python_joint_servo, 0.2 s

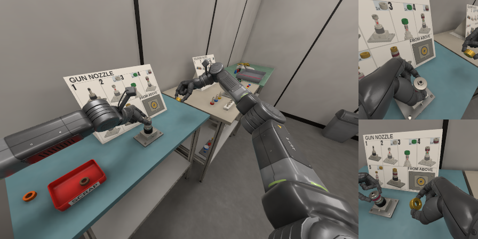R joints 100 49 -72 43 124 -80 -8, 635 -349 156, -20 64 -75, 95 30 0, 15, tips 14 26 124, 15 66 125, 7 45 62, -10 43 56, -22 42 51. L joints 97 12 -84 85 56 -49 98, 592 -158 104, -1 -70 -71, -100 2 0, 18, tips 15 -23 124, 15 -67 125, 7 -45 63, -10 -43 56, -22 -42 51. Torso joints 190. Base. Camera 152 -48 438, 68 -44 -59, -49 -87 8
right.servo_j([1.752, 0.852, -1.249, 0.757, 2.170, -1.393, -0.143])
right.gripper.move(0.015)
right.move_thumb(0.014, 0.026, 0.124)
right.move_index(0.015, 0.066, 0.125)
right.move_middle(0.007, 0.045, 0.062)
right.move_ring(-0.010, 0.043, 0.056)
right.move_little(-0.022, 0.042, 0.051)
left.servo_j([1.695, 0.218, -1.460, 1.487, 0.982, -0.849, 1.708])
left.gripper.move(0.018)
left.move_thumb(0.015, -0.023, 0.124)
left.move_index(0.015, -0.067, 0.125)
left.move_middle(0.007, -0.045, 0.063)
left.move_ring(-0.010, -0.043, 0.056)
left.move_little(-0.022, -0.042, 0.051)
torso.move(0.190)
base.move(0.000, 0.000, 0.000)

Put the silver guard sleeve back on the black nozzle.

right.gripper.move(0.000)
right.move_thumb(0.016, 0.040, 0.121)
right.move_index(0.017, 0.052, 0.121)
right.move_middle(0.007, 0.045, 0.063)
right.move_ring(-0.010, 0.043, 0.055)
right.move_little(-0.021, 0.041, 0.051)
left.servo_j([1.684, 0.221, -1.463, 1.491, 0.970, -0.843, 1.712])
left.gripper.move(0.003)
left.move_thumb(0.016, -0.037, 0.121)
left.move_index(0.017, -0.053, 0.122)
left.move_middle(0.007, -0.044, 0.063)
